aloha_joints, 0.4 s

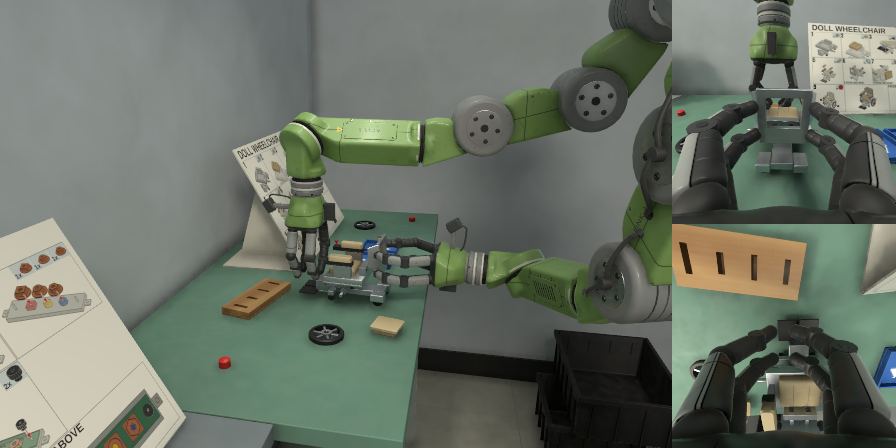R joints -12 32 31 29 143 112 -116, 631 -78 857, 0 0 -100, 4 -100 0, 13, tips 19 -14 147, 18 14 147, -18 14 146, -18 -14 147. L joints -64 1 7 68 -74 -80 -142, 486 -105 886, 100 4 1, 4 -100 0, 54, tips 18 35 146, 18 -36 146, -18 -35 146, -18 34 146. Torso joints 736. Base. Camera 254 813 1245, 32 -90 -29, -94 -34 -1
[-1.116, 0.018, 0.114, 1.195, -1.296, -1.389, -2.477, 0.43, 0.018, 0.035, 0.146, 0.018, -0.036, 0.146, -0.018, -0.035, 0.146, -0.018, 0.034, 0.146, -0.216, 0.561, 0.541, 0.502, 2.503, 1.955, -2.032, 0.10, 0.019, -0.014, 0.147, 0.018, 0.014, 0.147, -0.018, 0.014, 0.146, -0.018, -0.014, 0.147, 0.736, 0.000, 0.000, 0.000]

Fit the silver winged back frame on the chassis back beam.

[-1.085, 0.041, 0.099, 1.161, -1.362, -1.355, -2.446, 0.32, 0.018, 0.000, 0.133, 0.017, 0.014, 0.123, -0.019, 0.014, 0.124, -0.018, -0.012, 0.126, -0.218, 0.517, 0.578, 0.524, 2.491, 1.977, -2.040, 0.10, 0.019, -0.014, 0.147, 0.018, 0.015, 0.147, -0.018, 0.014, 0.147, -0.018, -0.015, 0.147, 0.736, 0.000, 0.000, 0.000]
